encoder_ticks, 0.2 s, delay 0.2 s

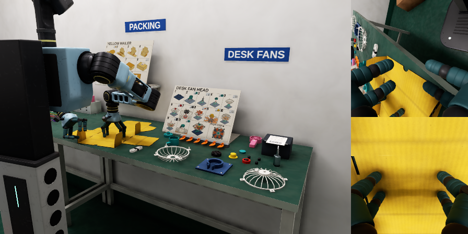R joints 56 19 -80 91 58 -89 -21, 423 -23 16, 0 0 -100, 0 100 0, 85, tips 19 -51 131, 19 50 130, -19 56 131, -19 -50 131. L joints 32 67 -74 129 94 -41 -45, 255 63 56, -17 -75 -64, -19 67 -72, 41, tips 19 28 113, 19 -29 113, -19 -29 113, -19 28 112. Torso joints 715. Base. Camera -736 -784 455, 92 32 -24, 33 -94 0
2685,2265,1139,3086,2707,1037,1814,85,19,-51,131,19,50,130,-19,56,131,-19,-50,131,2417,2810,1202,3513,3121,1576,1540,41,19,28,113,19,-29,113,-19,-29,113,-19,28,112,715,0,0,2048

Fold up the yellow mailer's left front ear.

2677,2266,1135,3076,2703,1050,1807,85,19,-51,131,19,50,132,-19,51,130,-19,-49,132,2465,2789,1240,3487,3172,1517,1552,41,19,28,113,19,-28,113,-19,-28,113,-19,29,113,715,0,0,2048
